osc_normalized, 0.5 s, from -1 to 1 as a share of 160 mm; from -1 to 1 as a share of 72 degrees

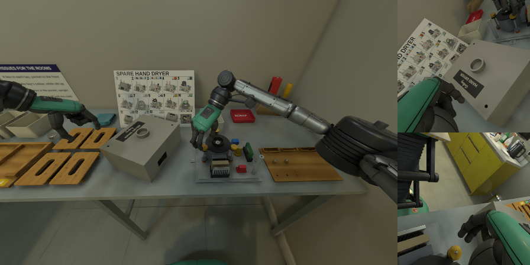R 487 -39 128, 0 0 -100, -64 77 0, 40, tips 15 20 124, 24 75 125, 6 74 125, -10 40 66, -21 39 59. L 485 362 193, 0 -1 -100, -72 70 -1, 39, tips 15 -9 124, 15 -84 126, 7 -43 74, -10 -40 66, -22 -39 60. Base. Camera 144 -2 481, 75 -3 -66, -3 -100 0

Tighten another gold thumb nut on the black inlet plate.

[0.002, 0.009, -0.093, 0.000, 0.000, 0.000, 0.37, 0.000, 0.034, 0.000, 0.000, -0.032, 0.000, 0.000, -0.033, 0.000, 0.000, 0.000, 0.000, 0.000, 0.000, 0.000, 0.000, 0.000, 0.000, 0.000, 0.000, 0.000, 0.18, 0.000, 0.000, 0.000, 0.000, 0.000, 0.000, 0.000, 0.000, 0.000, 0.000, 0.000, 0.000, 0.000, 0.000, 0.000, 0.000, 0.000, 0.000]
